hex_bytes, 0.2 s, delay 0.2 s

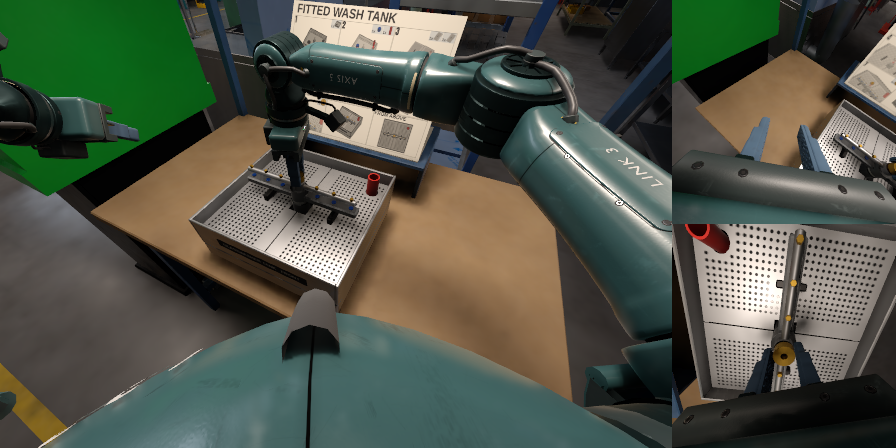R -81 332 413, 0 100 0, -9 0 -100, 28. L -370 223 383, -7 63 77, 100 1 9, 40. Base. Head -4 50. Camera 531, 0 77 64, 100 0 0

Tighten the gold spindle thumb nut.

8028018047FC7FF361A11800800800800800800A3B800800800800800
